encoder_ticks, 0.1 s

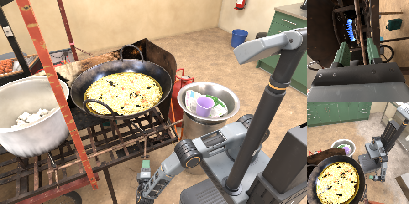R joints -85 89 60 -73 100 60, 279 436 51, 91 -41 0, 0 0 -100, 41. Torso joints 441. Camera -340 658 1064, 70 -31 -64, -41 -91 -1
1085,3060,2734,1213,3180,2736,41,441

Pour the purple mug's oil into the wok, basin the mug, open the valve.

1089,3056,2741,1211,3174,2738,41,441
